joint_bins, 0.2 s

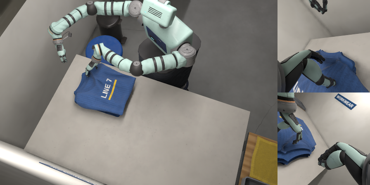R joints 76 66 -48 63 143 -77 -32, 651 -293 192, 13 22 -97, 49 83 26, 0, tips 12 35 104, 18 42 105, 3 41 105. L joints 108 3 -85 62 88 -94 120, 547 -169 96, 0 0 -100, -100 -8 0, 62, tips 13 -2 104, 18 -76 105, 4 -77 105. Torso joints 188. Base. Camera 775 640 1546, -24 -31 -92, -77 64 -2

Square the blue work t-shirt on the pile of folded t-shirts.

128 128 128 128 128 128 128 0 128 128 128 128 128 128 128 128 128 130 123 126 121 133 119 143 198 128 128 128 128 128 128 128 128 128 128 128 128 128
